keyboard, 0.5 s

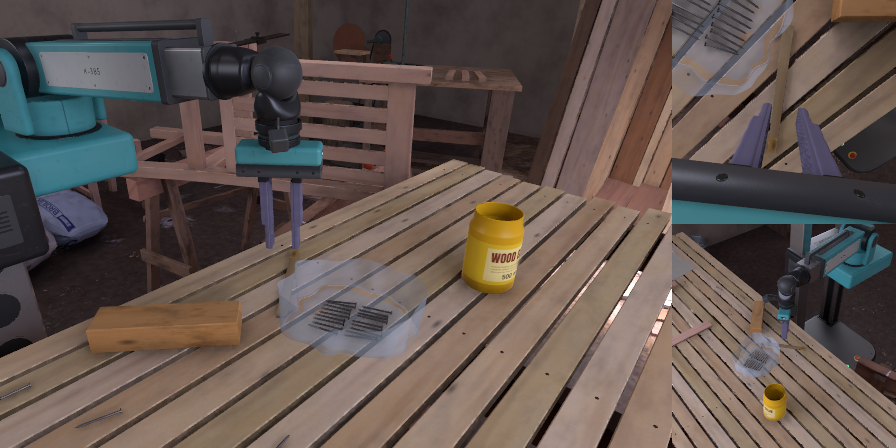R -82 369 704, 0 100 0, -100 0 4, 32. Camera 450, 1 43 90, 100 -2 0

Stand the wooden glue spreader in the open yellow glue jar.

> d8 f57 s42 q1 j1
